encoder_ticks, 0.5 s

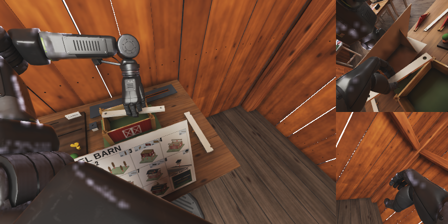R joints 76 93 -36 122 -93 61 -155, 409 -370 1291, 49 9 -86, 85 15 50, 40, tips 15 20 124, 21 74 125, 4 74 125, -12 75 122, -27 77 109. L joints 116 61 -121 109 130 -90 -111, 314 280 1025, 5 4 -100, 88 48 7, 17, tips 15 -32 126, 22 -64 124, 3 -64 123, -10 -40 66, -22 -39 60. Torso joints 340. Base. Head 22 51. Camera 67 28 1425, 57 24 -79, 38 -93 -1
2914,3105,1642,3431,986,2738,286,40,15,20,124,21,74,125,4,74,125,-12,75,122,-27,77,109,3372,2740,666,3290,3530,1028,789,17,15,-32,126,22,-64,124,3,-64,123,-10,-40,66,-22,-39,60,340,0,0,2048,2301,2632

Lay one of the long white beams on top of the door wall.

2915,3105,1642,3431,985,2739,287,40,15,20,124,21,73,125,4,75,125,-12,75,122,-27,77,109,3329,2871,631,3324,3451,1116,860,2,15,-49,121,21,-58,122,4,-57,120,-10,-40,67,-22,-39,60,340,0,0,2048,2300,2630
